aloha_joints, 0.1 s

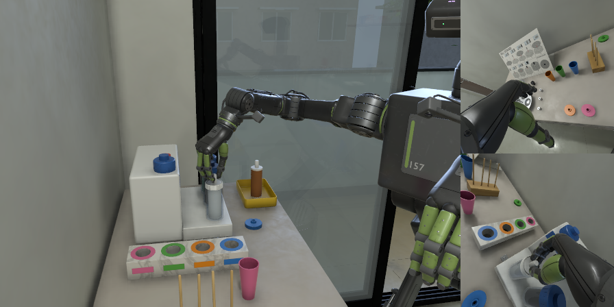R joints 117 103 -106 117 80 -67 16, 379 -465 172, -1 0 -100, 100 0 -1, 10, tips 15 32 125, 24 58 126, 6 58 126, -10 42 58, -22 41 53. L joints 98 47 -71 121 72 -97 69, 450 157 276, 0 0 -100, -100 0 0, 96, tips 15 12 123, 21 -106 124, 4 -106 125, -13 -107 122, -28 -104 102. Torso joints 399. Base. Camera 925 315 553, -58 -75 -32, -79 61 0
[1.705, 0.822, -1.233, 2.109, 1.252, -1.700, 1.209, 1.00, 0.015, 0.012, 0.123, 0.021, -0.106, 0.124, 0.004, -0.106, 0.125, -0.013, -0.107, 0.122, -0.028, -0.104, 0.102, 2.051, 1.805, -1.852, 2.049, 1.394, -1.169, 0.275, 0.11, 0.015, 0.032, 0.125, 0.024, 0.058, 0.126, 0.006, 0.058, 0.126, -0.010, 0.042, 0.058, -0.022, 0.041, 0.053, 0.399, 0.000, 0.000, 0.000]

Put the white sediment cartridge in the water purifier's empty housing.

[1.705, 0.822, -1.233, 2.109, 1.252, -1.700, 1.209, 1.00, 0.015, 0.012, 0.123, 0.021, -0.106, 0.124, 0.004, -0.106, 0.125, -0.013, -0.107, 0.122, -0.028, -0.104, 0.102, 2.064, 1.793, -1.803, 2.039, 1.424, -1.223, 0.269, 0.43, 0.015, 0.016, 0.124, 0.024, 0.075, 0.125, 0.006, 0.077, 0.125, -0.010, 0.040, 0.061, -0.021, 0.039, 0.055, 0.399, 0.000, 0.000, 0.000]
